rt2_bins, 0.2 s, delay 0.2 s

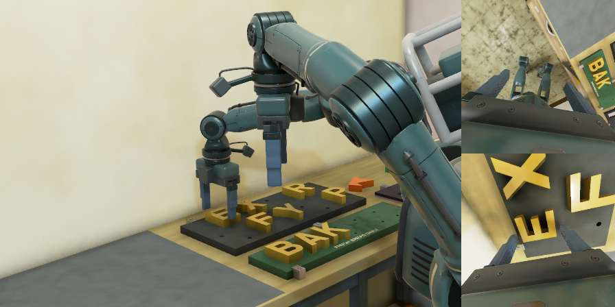R 543 -492 34, 2 0 -100, -75 66 -2, 87. L 352 22 294, 0 0 -100, 0 -100 0, 110. Base. Camera 261 1058 604, 15 -95 -26, -99 -14 -5

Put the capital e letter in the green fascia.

0 128 128 125 128 128 128 72 128 128 128 128 128 128 0 128 128 128
